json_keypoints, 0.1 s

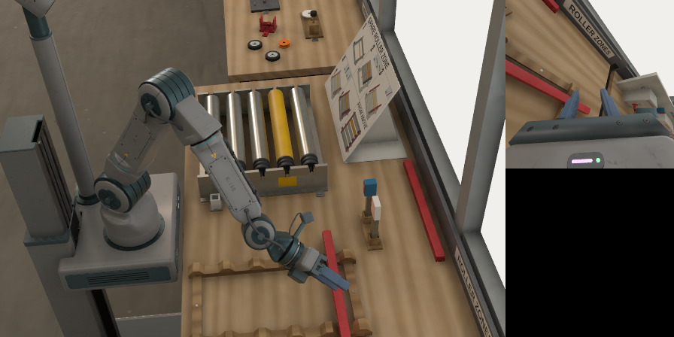R 561 -329 148, 75 -26 -60, 34 -63 70, 40. Base. Camera 392 -1305 1367, 0 75 -66, 100 -6 -7
{"arm": {"points": [470.4, -296.9, 219.7, 550.8, -309.6, 126.6, 571.0, -347.6, 168.6]}, "base": [0.0, 0.0, 0.000]}

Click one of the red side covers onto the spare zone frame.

{"arm": {"points": [485.5, -299.5, 222.2, 562.3, -316.5, 126.8, 568.5, -366.5, 159.6]}}
